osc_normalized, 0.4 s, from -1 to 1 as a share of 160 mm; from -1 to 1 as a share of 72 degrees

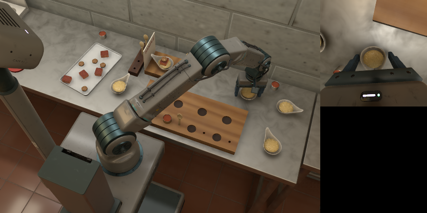R 560 -351 24, 0 -1 -100, -34 94 -1, 87. Base. Camera -364 -349 1279, 49 22 -85, 39 -92 -1

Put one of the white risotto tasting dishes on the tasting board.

[0.001, 0.001, 0.003, -0.005, -0.004, 0.000, -0.22, 0.000, 0.000, 0.000]
